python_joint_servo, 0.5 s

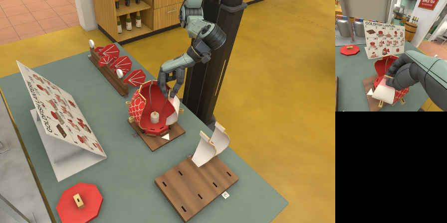R joints -60 -1 112 -42 -102 103, 412 284 970, 26 22 -94, 66 -75 0, 3, tips 19 44 149, 31 65 150, 8 67 150, -14 51 68. Torso joints 787. Base. Camera 850 794 1584, -44 -52 -73, -80 60 6
arm.servo_j([-1.053, -0.024, 1.956, -0.738, -1.783, 1.804])
arm.gripper.move(0.003)
arm.move_thumb(0.019, 0.044, 0.149)
arm.move_index(0.031, 0.065, 0.150)
arm.move_middle(0.008, 0.067, 0.150)
arm.move_ring(-0.014, 0.051, 0.068)
torso.move(0.787)
base.move(0.000, 0.000, 0.000)

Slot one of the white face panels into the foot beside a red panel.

arm.servo_j([-1.053, -0.024, 1.954, -0.737, -1.781, 1.806])
arm.gripper.move(0.017)
arm.move_thumb(0.019, 0.038, 0.149)
arm.move_index(0.031, 0.074, 0.150)
arm.move_middle(0.008, 0.074, 0.150)
arm.move_ring(-0.014, 0.050, 0.073)
